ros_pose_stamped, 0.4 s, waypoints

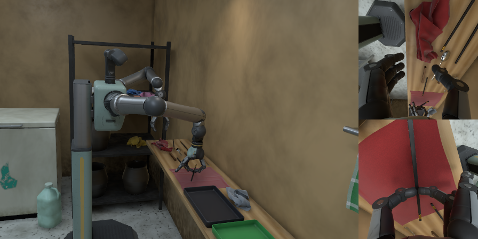R 464 -460 42, -4 3 -100, -90 44 5, 1, tips 0 -12 129, 23 91 139, 0 7 131, -23 83 143. L 395 56 145, 1 -14 -99, 100 2 1, 59, tips 0 39 145, 23 -38 146, 0 -38 147, -23 -37 147. Base. Camera -91 -1903 691, 29 93 -23, 96 -29 6
right_pose: {position: {x: 0.4637, y: -0.4597, z: 0.0421}, orientation: {x: 0.528, y: -0.849, z: -0.023, w: 0.011}}
right_gripper: {position: 0.0011}
right_thumb: {thumb_x: 0.0000, thumb_y: -0.0121, thumb_z: 0.1289}
right_index: {index_x: 0.0230, index_y: 0.0910, index_z: 0.1387}
right_middle: {middle_x: 0.0000, middle_y: 0.0067, middle_z: 0.1310}
right_ring: {ring_x: -0.0230, ring_y: 0.0828, ring_z: 0.1427}
left_pose: {position: {x: 0.3950, y: 0.0558, z: 0.1454}, orientation: {x: 0.699, y: 0.711, z: -0.048, w: 0.054}}
left_gripper: {position: 0.0591}
left_thumb: {thumb_x: 0.0000, thumb_y: 0.0391, thumb_z: 0.1451}
left_index: {index_x: 0.0230, index_y: -0.0379, index_z: 0.1464}
left_middle: {middle_x: 0.0000, middle_y: -0.0377, middle_z: 0.1466}
left_ring: {ring_x: -0.0230, ring_y: -0.0374, ring_z: 0.1465}
base: {forward: 0.0000, left: 0.0000, turn_left: 0.000}

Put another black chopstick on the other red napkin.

right_pose: {position: {x: 0.4561, y: -0.4523, z: 0.0390}, orientation: {x: 0.632, y: -0.774, z: -0.026, w: 0.021}}
right_gripper: {position: 0.0000}
right_thumb: {thumb_x: 0.0000, thumb_y: -0.0088, thumb_z: 0.1271}
right_index: {index_x: 0.0230, index_y: 0.0917, index_z: 0.1383}
right_middle: {middle_x: 0.0000, middle_y: 0.0018, middle_z: 0.1285}
right_ring: {ring_x: -0.0230, ring_y: 0.0825, ring_z: 0.1429}
left_pose: {position: {x: 0.3948, y: 0.0558, z: 0.1454}, orientation: {x: 0.699, y: 0.711, z: -0.048, w: 0.054}}
left_gripper: {position: 0.0597}
left_thumb: {thumb_x: 0.0000, thumb_y: 0.0387, thumb_z: 0.1452}
left_index: {index_x: 0.0230, index_y: -0.0382, index_z: 0.1464}
left_middle: {middle_x: 0.0000, middle_y: -0.0372, middle_z: 0.1465}
left_ring: {ring_x: -0.0230, ring_y: -0.0371, ring_z: 0.1467}
